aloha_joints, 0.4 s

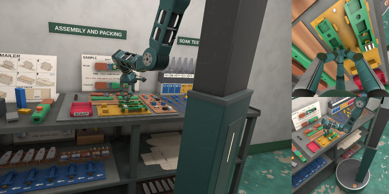R joints 4 9 85 -40 -89 -98, 439 -93 70, 0 0 -100, -6 100 0, 0, tips 0 -6 152, 5 3 153, -6 3 152. Torso joints 814. Base. Camera -313 537 357, 67 -70 -27, -70 -71 8
[0.061, 0.163, 1.482, -0.692, -1.546, -1.715, 0.00, 0.000, -0.006, 0.152, 0.005, 0.003, 0.153, -0.006, 0.003, 0.152, 0.814, 0.000, 0.000, 0.000]

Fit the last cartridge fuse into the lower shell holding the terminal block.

[0.061, 0.165, 1.502, -0.689, -1.566, -1.727, 0.30, 0.000, 0.024, 0.132, -0.031, -0.017, 0.118, 0.028, -0.016, 0.120, 0.814, 0.000, 0.000, 0.000]
